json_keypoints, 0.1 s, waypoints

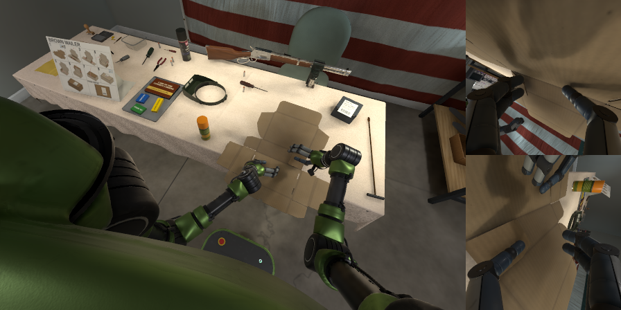R 603 -64 825, 23 82 -52, -5 55 84, 59, tips 0 -38 145, 12 38 146, -12 38 146. L 525 23 770, 66 -50 -56, 38 86 -33, 60, tips 0 39 146, 12 -38 147, -12 -38 147. Base. Head 24 60. Camera 90 26 1563, 46 20 -87, 41 -91 0
{"right": {"points": [575.6, -163.1, 887.9, 604.9, -85.9, 792.3, 600.8, -42.9, 858.3], "thumb": [0.0, -38.1, 144.8], "index": [11.5, 37.8, 146.4], "middle": [-11.5, 37.8, 146.4]}, "left": {"points": [445.5, 83.2, 837.0, 539.8, 57.1, 756.9, 509.3, -11.9, 783.2], "thumb": [0.0, 38.7, 145.7], "index": [11.5, -38.3, 146.6], "middle": [-11.5, -38.3, 146.6]}, "base": [0.0, 0.0, 0.000], "head": [0.420, 1.048]}

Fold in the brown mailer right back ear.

{"right": {"points": [555.3, -161.3, 887.4, 603.2, -90.5, 794.1, 593.0, -44.2, 858.2], "thumb": [0.0, -38.2, 145.8], "index": [11.5, 38.2, 146.4], "middle": [-11.5, 38.2, 146.4]}, "left": {"points": [444.8, 84.1, 826.4, 539.2, 63.8, 741.1, 504.9, -17.1, 774.1], "thumb": [0.0, 52.2, 146.0], "index": [11.5, -38.0, 147.5], "middle": [-11.5, -38.0, 147.5]}, "base": [-0.2, 0.7, 0.000], "head": [0.417, 1.048]}
